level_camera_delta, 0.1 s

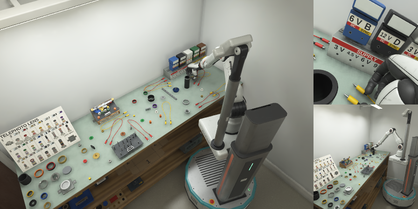R 233 1265 1557, -17 99 0, -48 -8 87, 9, tips 24 45 155, 25 89 157, 9 62 105, -14 57 94, -31 55 84. Base. Camera 2110, -5 72 69, 100 7 0

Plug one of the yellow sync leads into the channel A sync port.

R501502500504509501504t500498500i500503500m500500500r500500500l501500499 B500500500
